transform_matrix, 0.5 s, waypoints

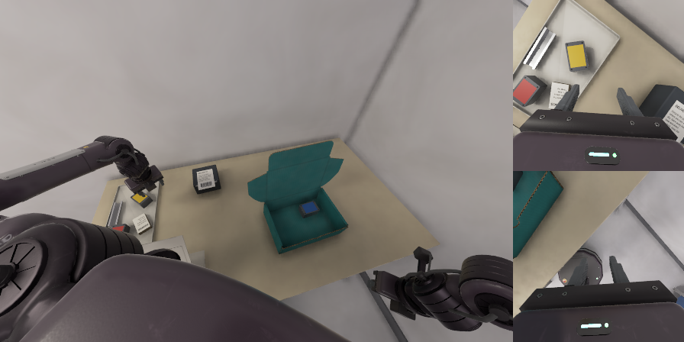R 333 -249 142, 20 0 -98, 0 -100 0, 40. L 312 615 125, 11 32 -94, 95 -32 0, 71. Base. Head 26 49. Camera 124 35 717, 59 29 -75, 43 -90 0
right matrix: 0.980 -0.001 0.200 0.333 -0.001 -1.000 -0.003 -0.249 0.200 0.003 -0.980 0.142; gripper: 0.040
left matrix: 0.296 0.949 0.108 0.312 0.893 -0.315 0.321 0.615 0.339 0.002 -0.941 0.125; gripper: 0.071
base: 0.000 0.000 0.000
head: 0.449 0.849

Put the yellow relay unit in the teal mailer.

right matrix: 0.980 -0.001 0.200 0.334 -0.001 -1.000 -0.003 -0.248 0.200 0.003 -0.980 0.142
left matrix: 0.096 0.995 0.039 0.282 0.927 -0.103 0.360 0.705 0.362 0.002 -0.932 0.095
